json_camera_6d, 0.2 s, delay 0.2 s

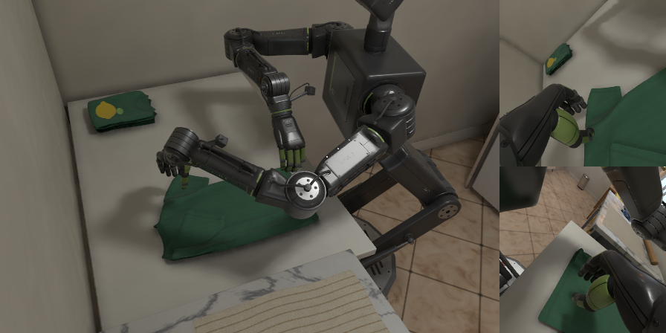R 121 -14 1244, -2 76 65, 38 61 -70, 32, tips 15 23 125, 21 70 126, 4 71 125, -13 71 122, -27 73 109. L -188 31 1181, -5 76 65, 37 62 -69, 40, tips 15 -20 124, 21 -75 126, 4 -74 125, -13 -75 122, -28 -77 109. Base. Camera 899, 2 -75 -66
{"right": {"position": [0.121, -0.014, 1.244], "rotation": [0.926, -0.234, 0.296, 0.377, 0.607, -0.700], "gripper": 0.032, "thumb": [0.015, 0.023, 0.125], "index": [0.021, 0.070, 0.126], "middle": [0.004, 0.071, 0.125], "ring": [-0.013, 0.071, 0.122], "little": [-0.027, 0.073, 0.109]}, "left": {"position": [-0.188, 0.031, 1.181], "rotation": [0.928, -0.204, 0.312, 0.370, 0.618, -0.694], "gripper": 0.040, "thumb": [0.015, -0.020, 0.124], "index": [0.021, -0.075, 0.126], "middle": [0.004, -0.074, 0.125], "ring": [-0.013, -0.075, 0.122], "little": [-0.028, -0.077, 0.109]}, "base": [0.000, 0.000, 0.000]}

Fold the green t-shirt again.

{"right": {"position": [0.106, -0.018, 1.294], "rotation": [0.926, -0.235, 0.296, 0.378, 0.610, -0.697], "gripper": 0.032, "thumb": [0.015, 0.023, 0.125], "index": [0.021, 0.070, 0.125], "middle": [0.004, 0.071, 0.124], "ring": [-0.013, 0.071, 0.122], "little": [-0.027, 0.074, 0.109]}, "left": {"position": [-0.190, 0.015, 1.244], "rotation": [0.927, -0.219, 0.304, 0.373, 0.619, -0.691], "gripper": 0.039, "thumb": [0.015, -0.019, 0.124], "index": [0.021, -0.074, 0.125], "middle": [0.004, -0.074, 0.125], "ring": [-0.013, -0.075, 0.122], "little": [-0.028, -0.077, 0.109]}, "base": [0.000, 0.000, 0.000]}
